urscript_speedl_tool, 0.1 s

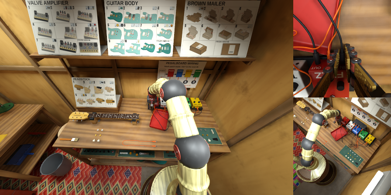R 53 833 676, 1 99 13, -100 0 2, 13. Base. Camera 900, 0 71 70, 100 0 0

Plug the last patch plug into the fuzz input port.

speedl(in_tool([0.003, 0.000, -0.003, 0.00, 0.00, 0.00]), a=5)
rq_move(203)
set_base([0.000, 0.000, 0.00])
